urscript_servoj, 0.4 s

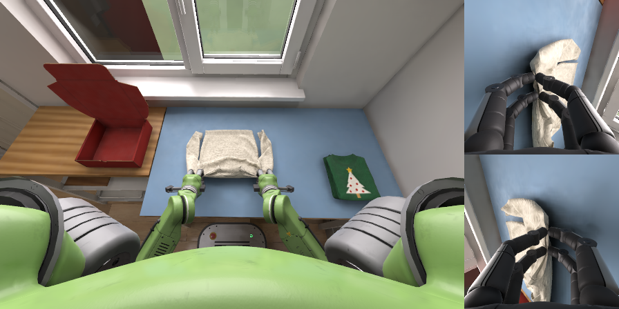R joints -33 -54 25 127 134 73 18, 356 -130 61, 69 0 -72, -72 0 -69, 0, tips 19 2 144, 18 17 145, -18 17 145, -18 1 145. L joints -27 -57 28 126 140 68 13, 355 146 62, 69 0 -72, 72 -1 69, 0, tips 19 -4 144, 18 -18 144, -18 -13 146, -18 2 146. Torso joints 675. Base. Head 0 62. Camera 94 0 743, 47 0 -88, 0 -100 0
servoj([-0.5817, -0.9342, 0.4322, 2.2106, 2.3416, 1.2695, 0.3139]) # right
rq_move(255) # right
set_thumb([0.019, 0.002, 0.144]) # right
set_index([0.018, 0.017, 0.145]) # right
set_middle([-0.018, 0.017, 0.145]) # right
set_ring([-0.018, 0.001, 0.145]) # right
servoj([-0.4673, -1.0025, 0.4827, 2.1996, 2.4401, 1.1813, 0.2295]) # left
rq_move(255) # left
set_thumb([0.019, -0.004, 0.144]) # left
set_index([0.018, -0.018, 0.144]) # left
set_middle([-0.018, -0.013, 0.146]) # left
set_ring([-0.018, 0.002, 0.146]) # left
set_torso([0.675])
set_base([0.000, 0.000, 0.0000])
set_head([0.0002, 1.0820])

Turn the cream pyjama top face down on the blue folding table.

servoj([-0.7435, -0.9760, 0.3574, 2.2170, 2.2194, 1.2317, 0.5544]) # right
set_thumb([0.019, 0.026, 0.127]) # right
set_index([0.018, -0.021, 0.122]) # right
set_middle([-0.018, -0.021, 0.121]) # right
set_ring([-0.018, 0.037, 0.115]) # right
servoj([-0.6186, -1.0430, 0.4000, 2.2087, 2.3152, 1.1194, 0.4794]) # left
set_thumb([0.018, -0.027, 0.126]) # left
set_index([0.018, 0.018, 0.124]) # left
set_middle([-0.018, 0.027, 0.119]) # left
set_ring([-0.018, -0.037, 0.115]) # left
